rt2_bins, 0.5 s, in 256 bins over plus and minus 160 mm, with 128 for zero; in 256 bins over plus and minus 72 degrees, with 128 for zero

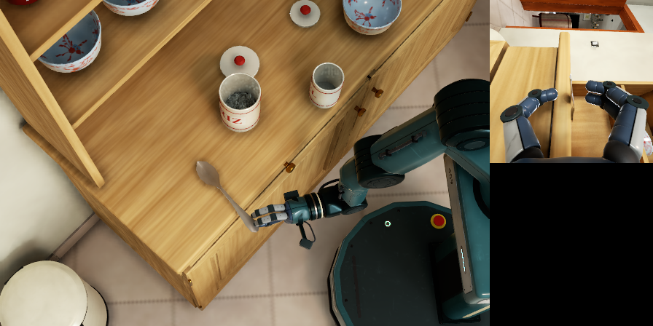R 515 -48 889, 97 22 4, -5 7 100, 34, tips 0 -24 108, 10 24 109, -10 24 110. Camera 548 343 2408, -2 -33 -94, -100 5 0

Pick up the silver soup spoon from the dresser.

0 133 129 128 128 128 128 181 128 131 128 128 126 128 128 126 128
